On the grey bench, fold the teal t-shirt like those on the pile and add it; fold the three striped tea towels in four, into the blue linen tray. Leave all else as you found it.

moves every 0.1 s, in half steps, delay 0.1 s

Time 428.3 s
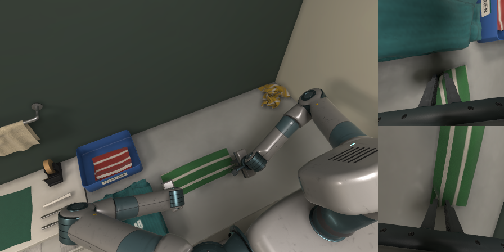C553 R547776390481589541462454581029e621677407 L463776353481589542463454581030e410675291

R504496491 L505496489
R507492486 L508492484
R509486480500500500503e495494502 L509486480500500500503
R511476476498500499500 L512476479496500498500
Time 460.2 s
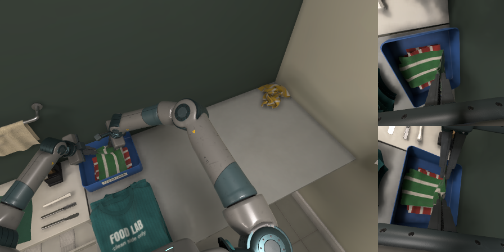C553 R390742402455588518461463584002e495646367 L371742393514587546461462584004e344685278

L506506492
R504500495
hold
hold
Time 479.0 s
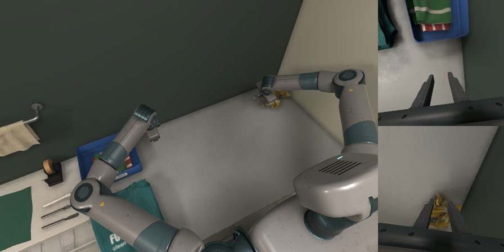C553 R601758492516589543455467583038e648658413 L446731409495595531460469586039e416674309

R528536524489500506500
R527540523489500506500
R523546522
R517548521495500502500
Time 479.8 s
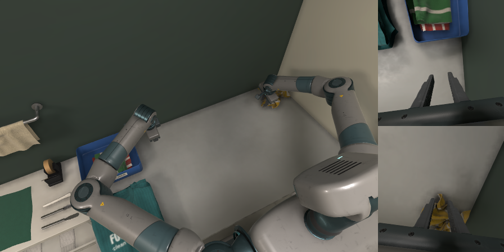C553 R608772499513593535456474586035e644669414 L446731409495595531460469586039e416674309

R500520504
hold
hold
R501498498500500500484
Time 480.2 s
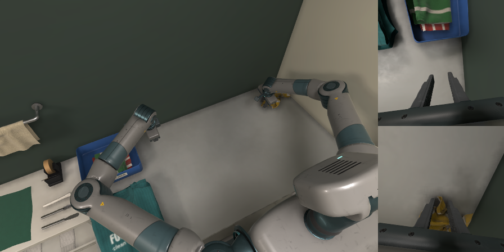C553 R608777501513593535456474586035e641673414 L446731409495595531460469586039e416674309

hold
R501500498
hold
R500500496500500500490
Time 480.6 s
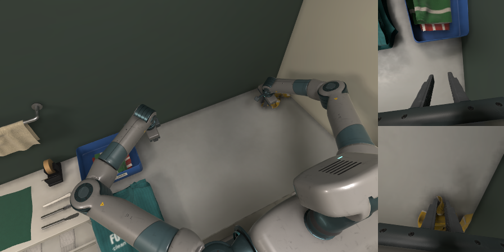C553 R608777501513593535456474586019e641673414 L446731409495595531460469586039e416674309

R500498496500500500490
R500500496500500500495
R502500496500500500495
hold
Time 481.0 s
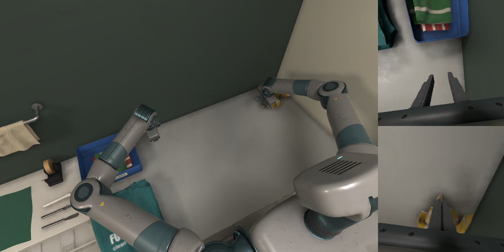C553 R608778501513593535456474586002e641673414 L446731409495595531460469586039e416674309

R499498497
Re486500502
hold
hold
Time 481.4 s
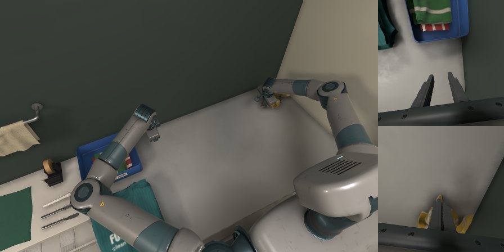C553 R608778501513593535456474586002e641674414 L446731409495595531460469586039e416674309

hold
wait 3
R499482493 L502496496502500496500
R496464489 L505496494503500495500
R492438483499500502500 L507494490505498489500
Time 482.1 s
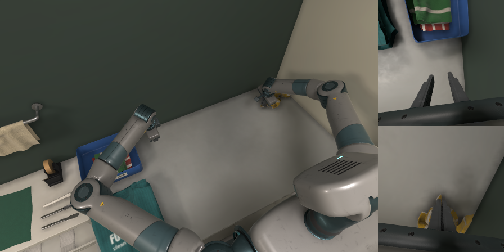C553 R608778501513593535456474586002e640673414 L446731409495595531460469586039e416674309

R489418477 L510492487509498486500
R485406471498500504500 L511490485510498483500
R481402469 L514490484510498483500
R482402467496500503500 L515488483511500481500
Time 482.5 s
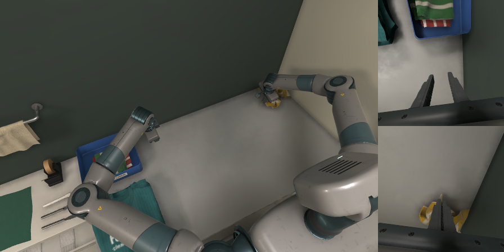C553 R606767498512593535456474586002e645665414 L447730407501594535457469585039e415675305

R478404467496500503500 L517488482509498480500
R478406466496500503500 L518486480510498478500
R476406462496500503500e515448492 L523486480511498476500
R477408460496500503500e513448491 L524484478513498477500
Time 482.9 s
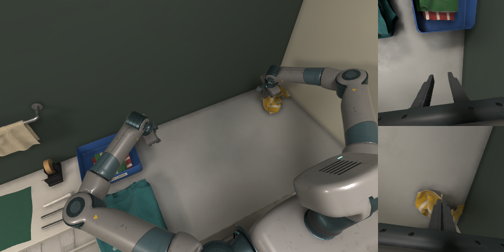C553 R603752493510594534456474586002e650656412 L450728405510591540453469583039e412677299

R473408459496500505500e511448490 L528484478513498477500
R471410458 L529482476513498477500
R469410457496500505500 L533482478513498477500
R468412454 L533482476513498477500
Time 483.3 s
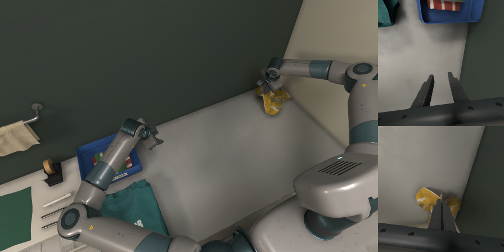C553 R599737487508594532457474586002e654647410 L454726402521586546448470580039e410679291

R468412454496500505500 L535482477514498475500
R465414453 L536482475512498475500
R465414453496498505500 L536480475512498475500
R463416452 L538480476511500476500
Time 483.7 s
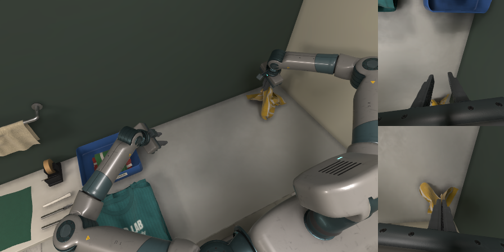C553 R593723480506595530457475587002e656640408 L459724398531579552443471577039e408682284

R463416452496500503500e490458493 L538480476513500477500
R461416451496500503500e488456492 L537480478513498477500
R459418450496500505500e486456493 L537480478514498475500
R458420447 L535482477514498475500
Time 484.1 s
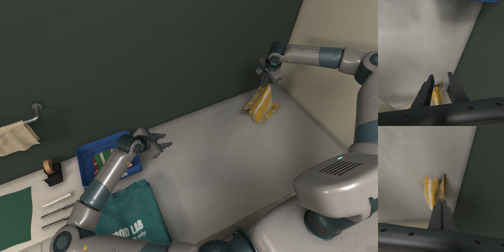C553 R587710473504596529457475587002e656634407 L465721395540571558439474575039e407684277

R458420447496500505500 L534482478513498477500
R457422447 L533482478513498477500
R456422448496500503500 L534480478510498478500
R455426446498500504500 L532482479510498478500
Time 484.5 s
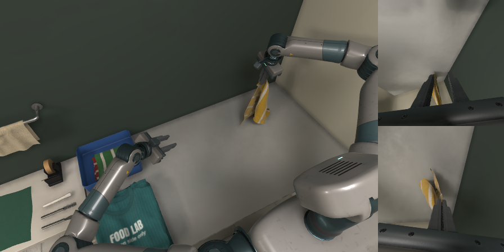C553 R580698465502596527458476587002e654627405 L470718391548561563435477572039e407686270

R455426446498498504500 L532480479512498479500
R453428445498498504500 L532482479512500479500
R451426444496498503500e467456491 L532480479512500479500
R449428443496500505500 L531480481512498479500
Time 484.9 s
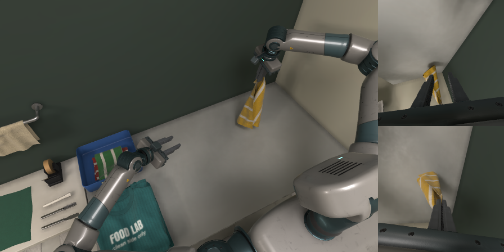C553 R573686456500596526458476587002e651621404 L475715388554551567432480570039e407688264

R449430443 L531480481510498478500
R447432442496500503500 L532482479510498478500
R446434442496500503500 L531482481512498479500
R446436440496500503500 L533484482512498479500
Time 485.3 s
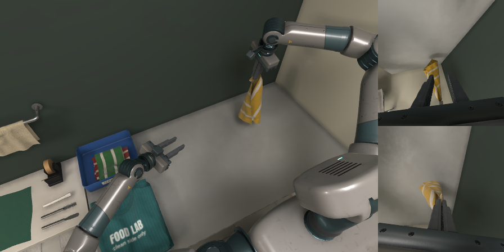C553 R564675448498597525458477588002e646614402 L480712385559540570429485569039e407690260

R445438439497500505500 L532482484512498479500
R445440439e456460486 L532484484512498479500
R443442438498498504500 L532486484512500479500
R440442439496500503500 L531488486512498479500
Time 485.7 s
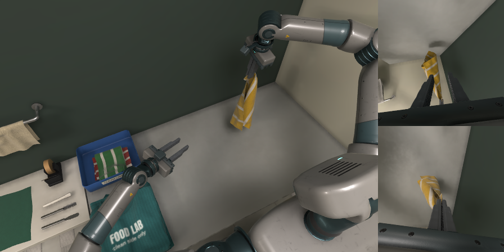C553 R555665438496597523458477588002e640608401 L484710383562529573426489567039e408693256

R439444436496500503500 L530486488509498480500
R439448436496500503500 L531488490508498482500
R439450436498500504500 L531488490508500482500
R437454435498498504500e444466483 L531490490510500483500
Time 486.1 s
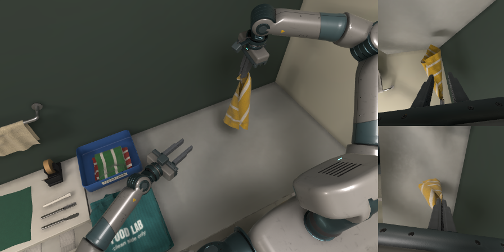C553 R545656429495597522459478588002e632601398 L489708381564517575425493566039e410697253

R437454435498498504500e440466481 L531490490510498483500
R436456435496500503500e439466478 L530492492509498485500
R437460435496500503500 L530492492509498485500
R445466443496500503500 L525494494506498487500
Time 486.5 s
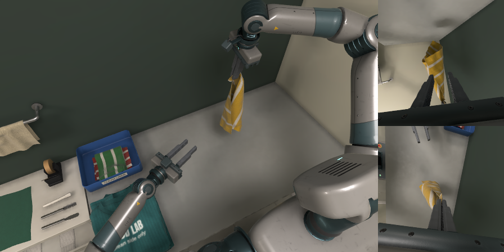C553 R535649418493598521458478588002e623596395 L493707380564507576424497565039e413704252

R457474456 L520494496505498489500
R475484473
R491492487 L509496500
hold
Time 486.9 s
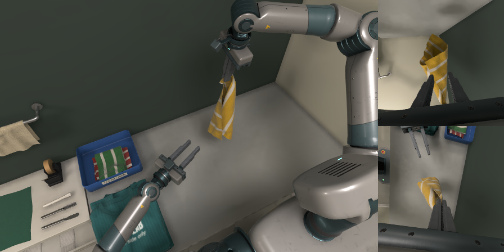C553 R526644411492598519459479589002e616592392 L496706379564501577423500564039e415710251

hold
hold
hold
hold
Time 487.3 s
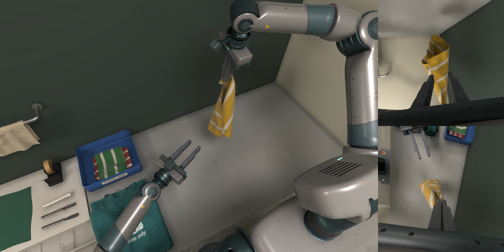C553 R526644410492598519459479589002e615592392 L497706379564500577423500564039e416710251

hold
R507498499 L507498499
hold
hold
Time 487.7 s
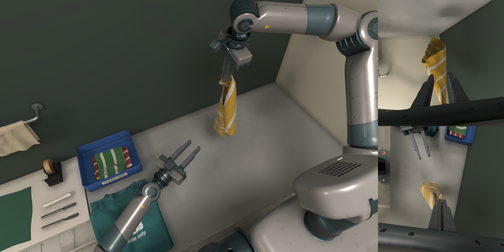C553 R526644410492598519459479589002e615592392 L497706379564500577423500564039e416710251

hold
L503500499
hold
hold
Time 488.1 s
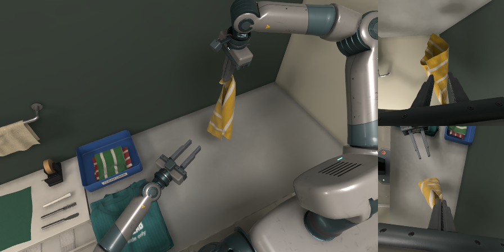C553 R526644410492598519459479589002e616592392 L497706379564500577423500564039e415710252

hold
hold
hold
hold
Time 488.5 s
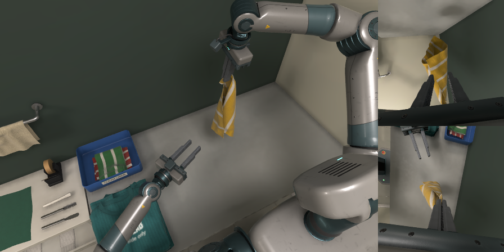C553 R526644410492598519459479589002e616592392 L497707379564500577423500564039e416710252

hold
hold
hold
hold
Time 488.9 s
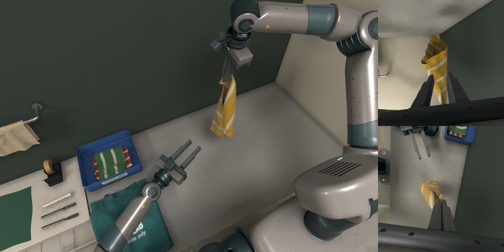C553 R526644410492598519459479589002e616592392 L497707379564500577423500564039e416710252

hold
hold
hold
hold
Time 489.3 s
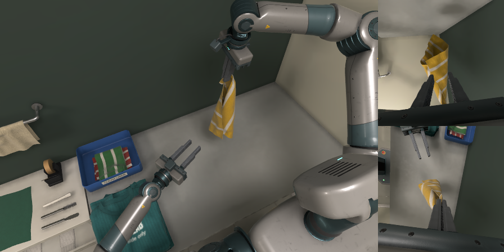C553 R526644410492598519459479589002e616592392 L497707379564500577423500564039e416710252

hold
hold
hold
hold
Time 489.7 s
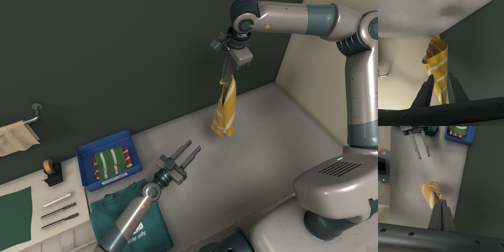C553 R526644410492598519459479589002e616592392 L497707379564500577423500564039e416710252

hold
hold
hold
hold
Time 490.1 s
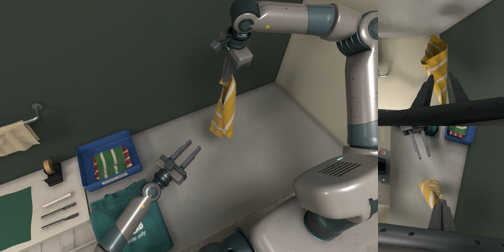C553 R526644410492598519459479589002e616592392 L497707379564500577423500564039e416710252

hold
hold
hold
hold
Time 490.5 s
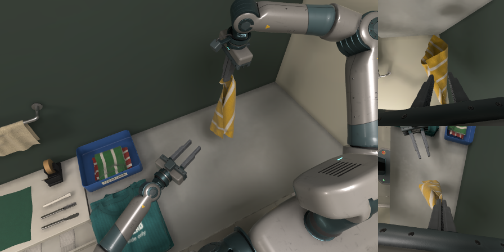C553 R526644410492598519459479589002e616592392 L497707379564500577423500564039e416710252

hold
hold
hold
hold
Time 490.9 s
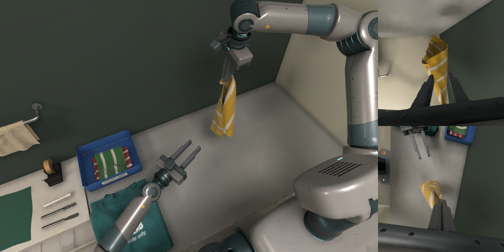C553 R526644410492598519459479589002e616592392 L497707379564500577423500564039e416710252

hold
hold
hold
hold
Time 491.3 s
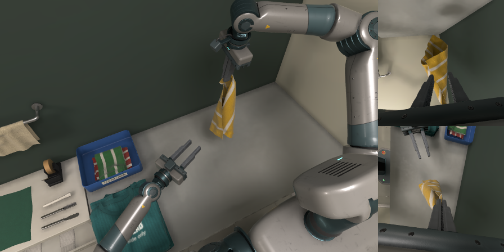C553 R526644410492598519459479589002e616592392 L497707379564500577423500564039e416710252

hold
hold
hold
hold
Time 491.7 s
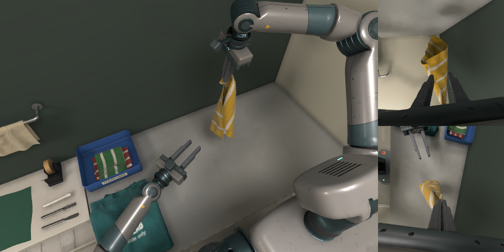C553 R526644410492598519459479589002e616592392 L497707379564500577423500564039e416710252

hold
hold
hold
R504498500502504501500 L504498500
R504498500502508501500 L505498503
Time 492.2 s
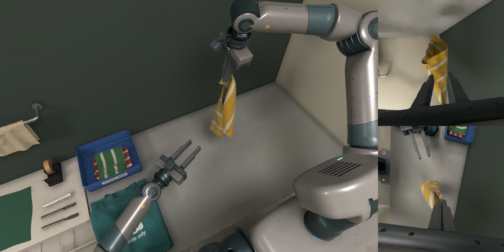C553 R526644410492598519459479589002e616592392 L497707379564500577423500564039e416710252

R504498500500514500500 L508498506496498503500
R505498498500520500500 L510498507496496503500
R504498500499522502500 L514496507496496505500
R504498500499522502500 L511498505496496503500
